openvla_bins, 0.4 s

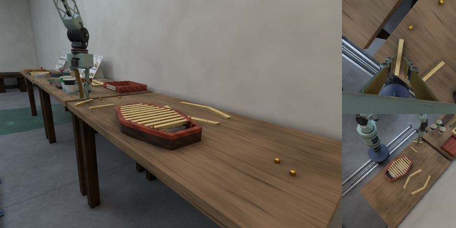R -530 -117 1193, -4 96 29, 96 11 -24, 28. Camera 307, 4 -96 -29

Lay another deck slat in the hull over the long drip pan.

128 144 133 128 128 128 41
